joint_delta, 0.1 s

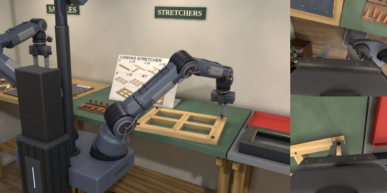R joints 32 36 11 61 -23 66 -20, 556 -496 50, 18 -2 -98, 1 -100 3, 13. L joints -27 -31 -24 100 -34 108 2, 202 397 240, 0 0 -100, 12 -99 0, 59. Torso joints 452. Base. Camera -840 -816 560, 83 46 -30, 49 -87 2

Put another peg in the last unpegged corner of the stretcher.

R503507498508500486501487 B500500500
